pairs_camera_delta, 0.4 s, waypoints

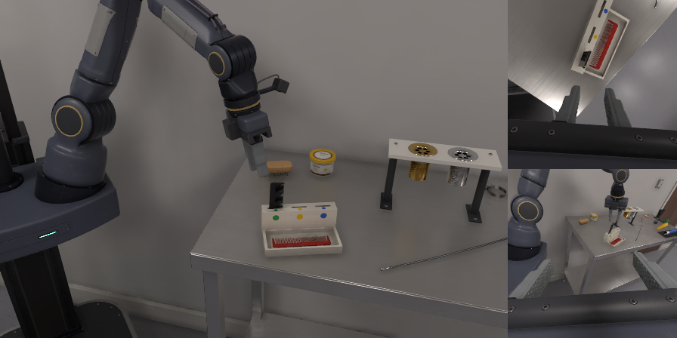R -481 -1 633, 72 -7 69, 69 7 -72, 110. L 9 -3 938, 22 89 40, 38 30 -88, 33. Camera 648, 0 -86 -50

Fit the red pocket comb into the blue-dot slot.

R: position x=+0 y=+0 z=+0 rotation rx=+0.0 ry=+0.0 rz=-0.1 | L: position x=+32 y=+40 z=-13 rotation rx=+12.7 ry=+19.2 rz=+0.8
